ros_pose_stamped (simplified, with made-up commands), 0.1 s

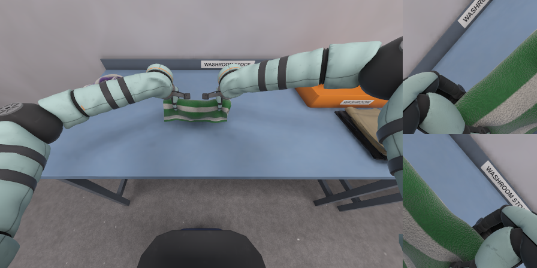R 644 -75 890, 2 0 -100, 100 1 2, 23, tips 13 19 105, 17 54 106, 3 55 106. L 643 109 891, 3 0 -100, -100 -1 -3, 18, tips 13 -19 105, 18 -51 106, 4 -50 106. Base. Head 0 40. Camera 192 1 1279, 60 0 -80, 0 -100 0
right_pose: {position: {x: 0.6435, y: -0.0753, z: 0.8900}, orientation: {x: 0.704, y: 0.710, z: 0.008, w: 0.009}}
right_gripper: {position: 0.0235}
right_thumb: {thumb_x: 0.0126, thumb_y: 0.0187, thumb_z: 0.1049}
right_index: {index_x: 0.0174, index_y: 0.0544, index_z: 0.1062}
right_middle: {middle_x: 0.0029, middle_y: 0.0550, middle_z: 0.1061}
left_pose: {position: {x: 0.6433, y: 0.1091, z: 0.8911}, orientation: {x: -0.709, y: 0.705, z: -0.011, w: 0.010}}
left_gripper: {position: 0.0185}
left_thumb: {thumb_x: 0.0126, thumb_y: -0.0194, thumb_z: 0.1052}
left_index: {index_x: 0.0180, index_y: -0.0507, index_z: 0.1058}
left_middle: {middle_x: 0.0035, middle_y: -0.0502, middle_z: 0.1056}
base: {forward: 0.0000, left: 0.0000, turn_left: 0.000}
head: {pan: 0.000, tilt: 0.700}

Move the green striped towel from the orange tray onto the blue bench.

right_pose: {position: {x: 0.6438, y: -0.0749, z: 0.8803}, orientation: {x: 0.704, y: 0.710, z: 0.016, w: 0.011}}
right_gripper: {position: 0.0081}
right_thumb: {thumb_x: 0.0126, thumb_y: 0.0238, thumb_z: 0.1047}
right_index: {index_x: 0.0173, index_y: 0.0512, index_z: 0.1055}
right_middle: {middle_x: 0.0030, middle_y: 0.0525, middle_z: 0.1053}
left_pose: {position: {x: 0.6424, y: 0.1083, z: 0.8803}, orientation: {x: -0.709, y: 0.705, z: -0.013, w: 0.012}}
left_gripper: {position: 0.0036}
left_thumb: {thumb_x: 0.0125, thumb_y: -0.0241, thumb_z: 0.1047}
left_index: {index_x: 0.0179, index_y: -0.0481, index_z: 0.1050}
left_middle: {middle_x: 0.0036, middle_y: -0.0471, middle_z: 0.1043}
